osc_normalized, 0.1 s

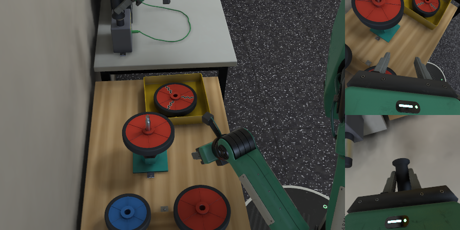R 835 -169 380, 68 25 -69, -34 94 1, 31. L 411 189 190, 45 -42 -79, -68 -74 0, 62. Camera 266 918 1125, 22 -65 -73, -94 -33 0

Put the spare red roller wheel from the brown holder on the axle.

[0.000, 0.000, 0.000, 0.000, 0.000, 0.000, 0.99, -0.032, 0.133, -0.045, 0.003, 0.003, 0.028, -0.13]
